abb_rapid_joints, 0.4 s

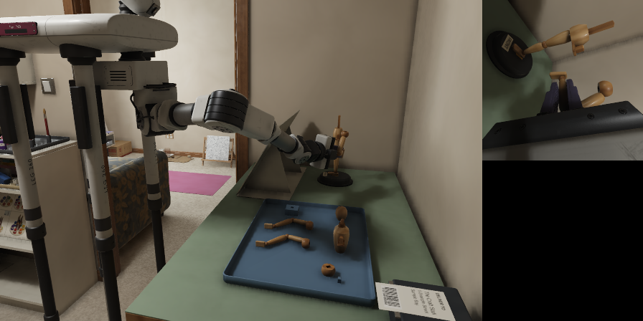R joints 39 102 -114 113 -45 -21 -124, 801 271 156, 55 81 -19, 17 10 98, 17. Torso joints 669. Base. Camera 786 -991 477, -25 93 -28, 96 26 -1
MoveAbsJ [39.4,101.7,-114.4,112.7,-44.7,-21.2,-123.6], vmax, fine, tool0;
g_MoveTo 16.8;
Set_torso [669.4];
Set_base [0.0,0.0,0.0];

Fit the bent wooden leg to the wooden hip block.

MoveAbsJ [37.3,95.3,-110.5,107.4,-57.2,-12.8,-124.5], vmax, fine, tool0;
g_MoveTo 0.0;
Set_base [-0.1,0.0,0.0];
